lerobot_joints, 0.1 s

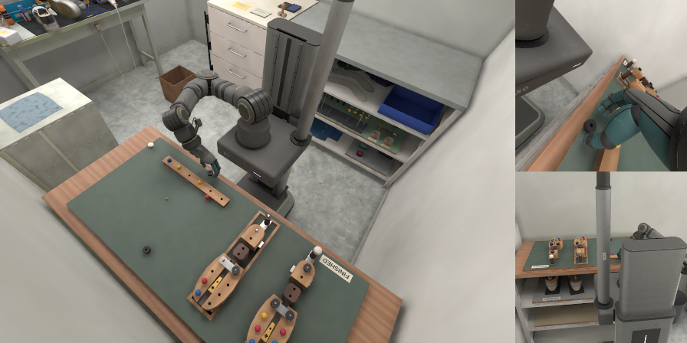R joints 102 100 100 136 -59 83 -55, 296 -18 46, 0 0 -100, 0 100 0, 43, tips 13 12 104, 18 67 105, 3 67 105. Torso joints 523. Base. Camera 630 386 773, -49 -30 -82, -59 80 7
{"j1.pos": 102.4, "j2.pos": 99.8, "j3.pos": 100.4, "j4.pos": 136.0, "j5.pos": -58.7, "j6.pos": 83.0, "j7.pos": -55.2, "grip.pos": 53, "thumb_x.pos": 12.9, "thumb_y.pos": 11.6, "thumb_z.pos": 104.5, "index_x.pos": 18.2, "index_y.pos": 67.2, "index_z.pos": 104.9, "middle_x.pos": 3.3, "middle_y.pos": 66.9, "middle_z.pos": 105.0, "t1.pos": 523.0, "forward.pos": 0.0, "left.pos": 0.0, "turn_left.pos": 0.0}

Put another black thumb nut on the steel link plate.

{"j1.pos": 102.7, "j2.pos": 100.1, "j3.pos": 98.7, "j4.pos": 136.2, "j5.pos": -59.9, "j6.pos": 82.4, "j7.pos": -55.9, "grip.pos": 41, "thumb_x.pos": 12.9, "thumb_y.pos": 16.6, "thumb_z.pos": 104.5, "index_x.pos": 18.2, "index_y.pos": 62.2, "index_z.pos": 104.9, "middle_x.pos": 3.3, "middle_y.pos": 61.9, "middle_z.pos": 105.0, "t1.pos": 523.0, "forward.pos": -0.1, "left.pos": 0.1, "turn_left.pos": 0.0}
